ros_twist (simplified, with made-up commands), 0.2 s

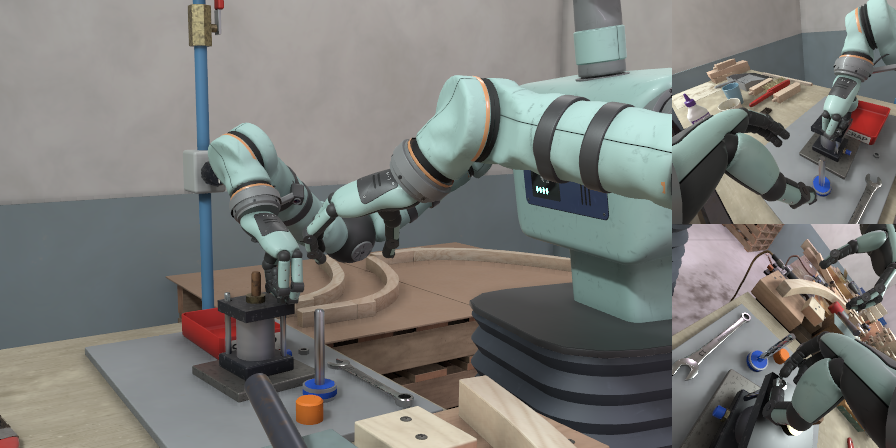R 494 -7 110, -1 1 -100, -15 99 1, 7, tips 14 24 90, 16 50 91, 5 37 59. L 448 130 200, -11 -56 -82, -98 20 0, 60, tips 12 -3 105, 20 -75 105, 6 -76 105. Base. Camera 705 865 346, -30 -94 -15, -95 31 0

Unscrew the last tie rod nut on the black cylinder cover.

right_twist: {linear: {x: 0.000, y: 0.000, z: 0.000}, angular: {x: 0.00, y: 0.00, z: 0.00}}
right_gripper: {position: 0.012}
right_thumb: {thumb_x: -0.001, thumb_y: -0.009, thumb_z: -0.001}
right_index: {index_x: -0.001, index_y: 0.007, index_z: -0.002}
right_middle: {middle_x: 0.000, middle_y: 0.000, middle_z: 0.000}
left_twist: {linear: {x: 0.000, y: 0.000, z: 0.000}, angular: {x: 0.00, y: 0.00, z: 0.00}}
left_gripper: {position: 0.060}
left_thumb: {thumb_x: 0.000, thumb_y: 0.000, thumb_z: 0.000}
left_index: {index_x: 0.000, index_y: 0.000, index_z: 0.000}
left_middle: {middle_x: 0.000, middle_y: 0.000, middle_z: 0.000}
cmd_vel: {linear: {x: 0.000, y: 0.000}, angular: {z: 0.00}}
